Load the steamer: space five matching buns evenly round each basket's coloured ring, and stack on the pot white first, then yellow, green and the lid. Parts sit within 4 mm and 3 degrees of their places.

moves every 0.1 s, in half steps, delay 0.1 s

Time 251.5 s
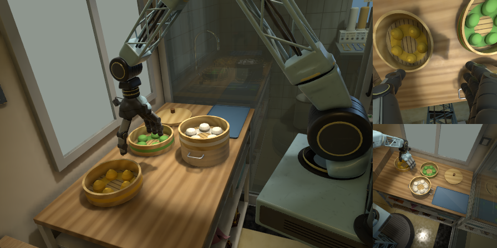C527 R443620462500600500557500582142t500416676i530581678m500582678r470581678e523478423

R404532451499484502500
R409544453501484503500
R428554461502486501500
R454558475502488501500
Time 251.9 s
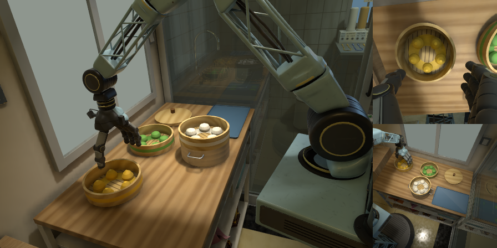C527 R423626451500600500548500588142t500416676i530581678m500582678r470581678e510487421

R481548489499492502500
R495530498
hold
R502502501
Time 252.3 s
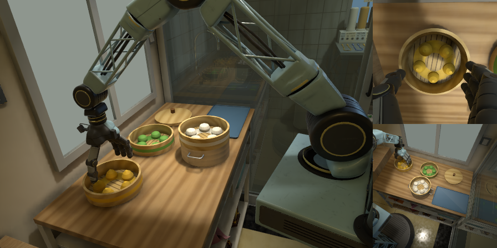C527 R417635448500600500542500591142t500416676i530581678m500582678r470581678e503494421

hold
hold
R500500500
R500502500
R498512499
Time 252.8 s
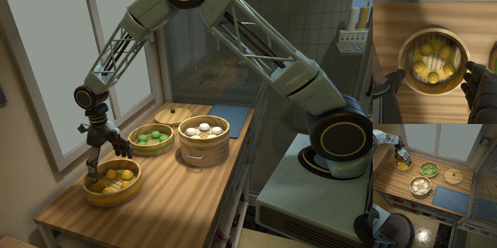C527 R417636448500600500542500591142t500416676i530581678m500582678r470581678e503494421

R499526497
R499538497
R501542498
R502540501
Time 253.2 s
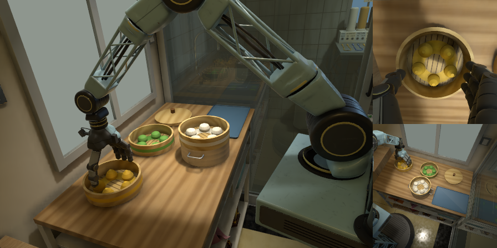C527 R416640448500600500542500591142t500416676i530581678m500582678r470581678e501496422

R502536501
R500526500
R497516497
hold
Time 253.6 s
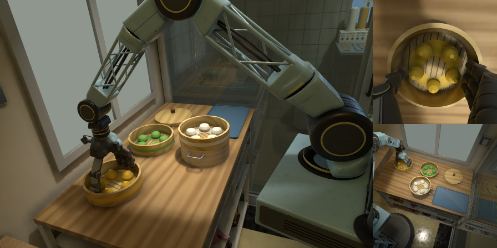C527 R417648448500600500542500591142t500416676i530581678m500582678r470581678e498500423

hold
R502500501
hold
hold
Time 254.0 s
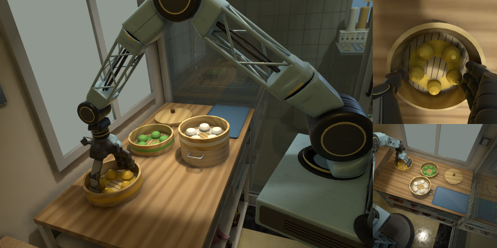C527 R416649447500600500542500591142t500416676i530581678m500582678r470581678e497500422

Rt500502503i500506499m500503500r500504500
Rr500505499
Rt500501502i500506498r500505499
Rt500497500i500506498r500505499
Rt500495499
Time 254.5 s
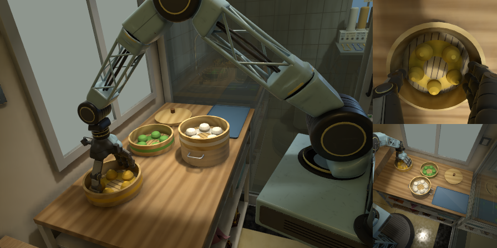C527 R416649447500600500542500591144t500417678i530587677m500585678r470586677e497500422

Rt500494499r500504499
Rt500494498i500503499r500505498
Rt500494498i500503500r500506498
Rt500492497i500502500
Rt500491497r500508497
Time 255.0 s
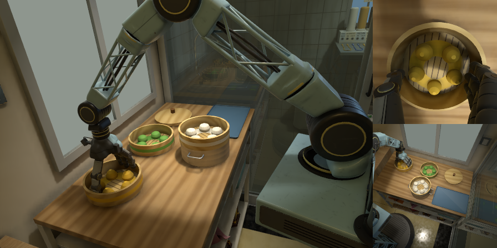C527 R416649447500600500542500591148t500414678i530590677m500585678r470589677e497500423

Rt500489496i500506498r500509496
Rt500487495i500508497r500512495
Rt500483492i500511495r500513494
hold
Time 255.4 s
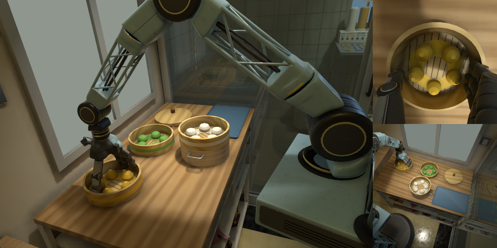C527 R416649447500600500542500591148t500413679i530589678m500585678r470588677e497500422

hold
Rt500487494i500509497r500506498
Rt500481490i500511495r500508497
Rt500482490i500513494r500509496
R500490500i500513494r500512495
R500470500t500481489i500513494
R505440502499502502500t500480489e530470502
